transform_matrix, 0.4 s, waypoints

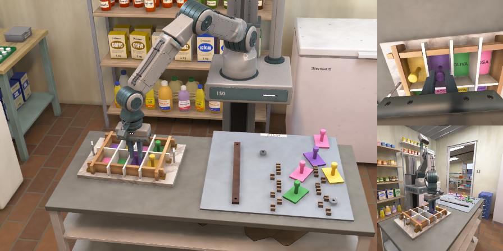R 585 -327 70, -1 0 -100, -5 -100 0, 18. Base. Camera 1835 69 1009, -83 -14 -54, -14 99 -3
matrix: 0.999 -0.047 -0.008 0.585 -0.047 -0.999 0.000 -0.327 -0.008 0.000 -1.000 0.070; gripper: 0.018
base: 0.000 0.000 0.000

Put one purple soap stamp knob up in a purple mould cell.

matrix: 0.999 -0.047 -0.007 0.585 -0.047 -0.999 0.000 -0.327 -0.007 0.000 -1.000 0.068; gripper: 0.000
